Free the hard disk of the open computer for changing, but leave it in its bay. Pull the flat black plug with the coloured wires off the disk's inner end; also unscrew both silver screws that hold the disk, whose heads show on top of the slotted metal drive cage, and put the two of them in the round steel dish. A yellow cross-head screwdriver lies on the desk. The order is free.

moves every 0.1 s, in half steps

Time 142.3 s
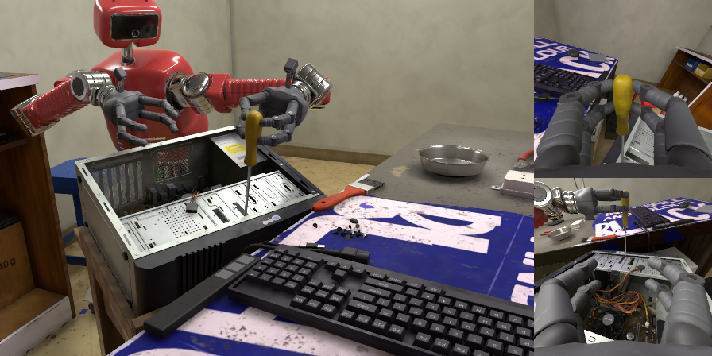C519 R438560504577531444438513423070t518457646i518543647m482543647r482457647e332567585 L493549456453517413412479543020t518517645i518482645m482483646r482517645e525555588

Li501537479m501538478r502463479
L499496502i501537479m501538478r501463479
L497498500i501537479m501538478r501463479
L497500500i501537479m501538478r501463479
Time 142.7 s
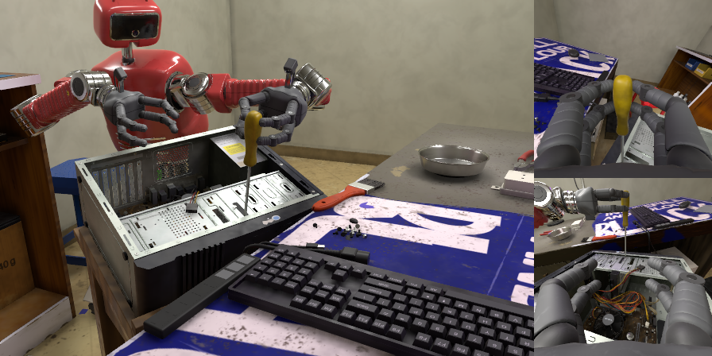C519 R438560504577531444438513423070t518457646i518543647m482543647r482457647e332567585 L493549456454517413412479543020t518517645i518482645m482483646r482517645e525555588

L499502502i501537479m501538478r501463479
L500504503500498500500i501537479m501538478r501463479
L499504504501492498500i501537479m501538478r501463479
L499506504502486497500i501537479m501538478r501463479
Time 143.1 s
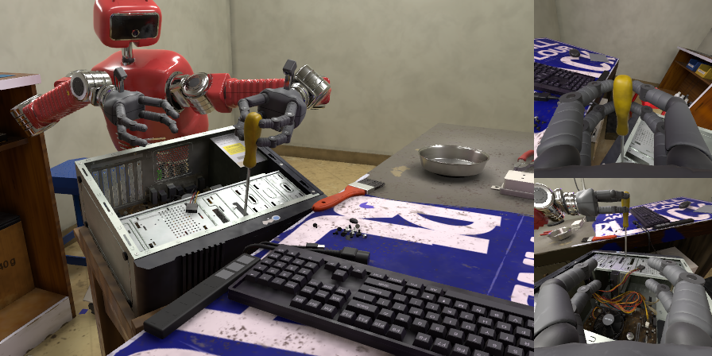C519 R438559504577531444438513423070t518457646i518543647m482543647r482457647e332567585 L492550457456517412411479541020t518517645i518482645m482483646r482517645e525554589

L498506503503482495500i501537479m501538478r501463479
L498506503505480493500i501537479m501538478r501463479
L496504502505480493500i501537479m501537478r501463479
L496506502505480493500i501537478m501537478r501463479e497462508
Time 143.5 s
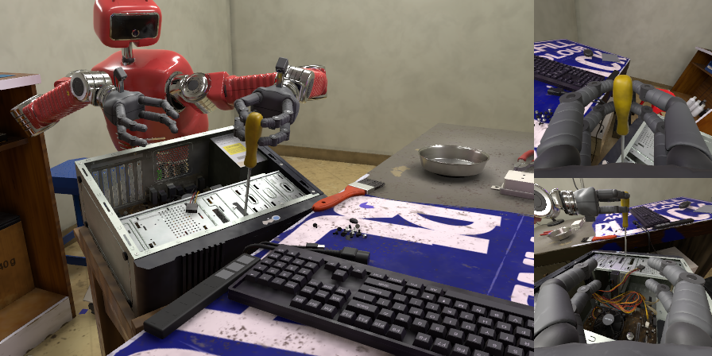C519 R438560504577531444438513423070t518457646i518543647m482543647r482457647e332567585 L493550457469520407406482528020t518517645i518482645m482483646r482517646e526548592

L493506503503482495500i501537478m501537478r501463479
L493506503505482493500i501537479m501537478r501463479e496478502
L493506503505478493500i501537479m501538478r501463479
L494506501506472492500i501537479m501538478r501463479
